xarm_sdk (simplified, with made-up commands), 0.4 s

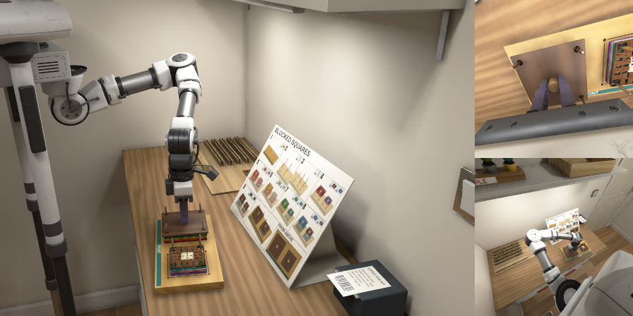R 427 -371 68, 0 1 -100, -39 -92 -1, 20. Base. Camera -34 -1385 702, 49 78 -38, 85 -53 0
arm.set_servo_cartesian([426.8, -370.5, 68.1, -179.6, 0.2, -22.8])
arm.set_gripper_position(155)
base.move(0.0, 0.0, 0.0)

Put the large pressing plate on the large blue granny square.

arm.set_servo_cartesian([426.8, -370.5, 68.1, -179.5, 0.2, -22.9])
arm.set_gripper_position(309)
base.move(0.1, 0.0, 0.0)
